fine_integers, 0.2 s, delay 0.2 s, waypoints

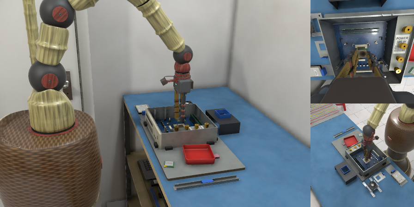R 565 117 79, 0 0 -100, 4 -100 0, 30. Camera 184 -1145 686, 19 90 -39, 98 -20 1
56493,11679,7946,-31391,-613,-74,2962

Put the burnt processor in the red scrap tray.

56457,8855,11302,-31422,-594,31,2804
